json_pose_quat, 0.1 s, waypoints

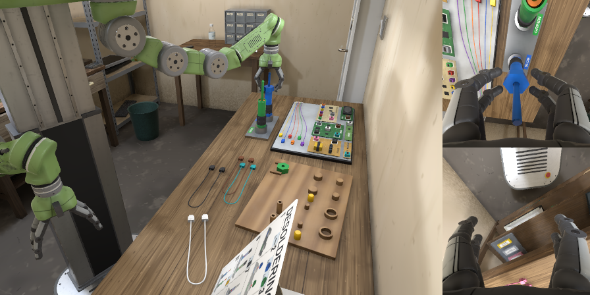R 272 -145 842, 0 0 -100, 9 100 0, 126, tips 18 -74 147, 18 74 147, -18 74 147, -18 -74 147. L 180 789 970, 0 0 -100, -82 -58 0, 48, tips 18 32 146, 18 -32 146, -18 -32 146, -18 32 147. Base. Camera 959 -232 1427, -63 58 -51, 69 72 -3
{"right": {"position": [0.272, -0.145, 0.842], "rotation": [0.000, -0.043, -0.999, 0.000], "gripper": 0.126, "thumb": [0.018, -0.074, 0.147], "index": [0.018, 0.074, 0.147], "middle": [-0.018, 0.074, 0.147], "ring": [-0.018, -0.074, 0.147]}, "left": {"position": [0.180, 0.789, 0.970], "rotation": [0.000, 0.888, -0.459, -0.002], "gripper": 0.048, "thumb": [0.018, 0.032, 0.146], "index": [0.018, -0.032, 0.146], "middle": [-0.018, -0.032, 0.146], "ring": [-0.018, 0.032, 0.147]}, "base": [0.000, 0.000, 0.000]}

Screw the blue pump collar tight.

{"right": {"rotation": [0.000, -0.043, -0.999, -0.002]}, "left": {"gripper": 0.046, "thumb": [0.018, 0.029, 0.146], "index": [0.018, -0.030, 0.146], "middle": [-0.018, -0.030, 0.146], "ring": [-0.018, 0.029, 0.147]}}
